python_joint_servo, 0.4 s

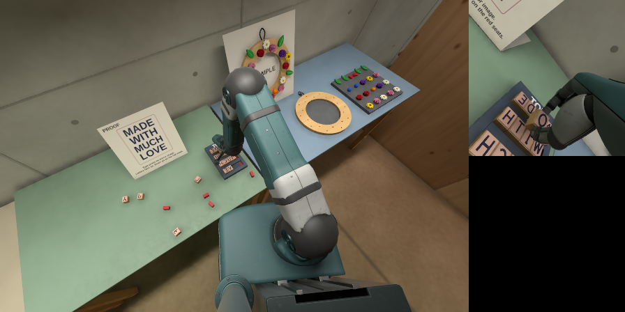R joints -21 61 114 -37 -12, 536 194 78, 14 -8 -99, 86 51 8, 12, tips 15 27 124, 15 65 125, 6 44 64. Torso joints 831. Base. Camera 5 168 945, 48 -4 -87, -8 -100 0
arm.servo_j([-0.371, 1.065, 1.986, -0.646, -0.206])
arm.gripper.move(0.012)
arm.move_thumb(0.015, 0.027, 0.124)
arm.move_index(0.015, 0.065, 0.125)
arm.move_middle(0.006, 0.044, 0.064)
torso.move(0.831)
base.move(0.000, 0.000, 0.000)

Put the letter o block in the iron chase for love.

arm.servo_j([-0.307, 1.082, 2.244, -0.960, -0.231])
arm.gripper.move(0.000)
arm.move_thumb(0.016, 0.040, 0.120)
arm.move_index(0.017, 0.053, 0.122)
arm.move_middle(0.006, 0.045, 0.063)
